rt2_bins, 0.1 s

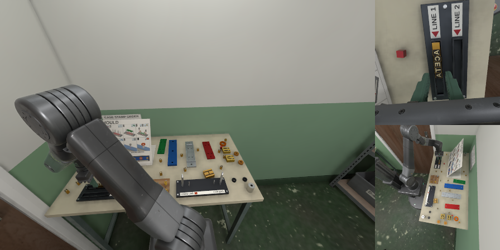R 352 430 56, 0 0 -100, -100 -1 0, 28. Base. Camera -81 -3 678, 83 -6 -56, -7 -100 0

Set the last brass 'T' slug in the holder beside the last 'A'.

0 131 111 132 128 128 131 189 128 128 128
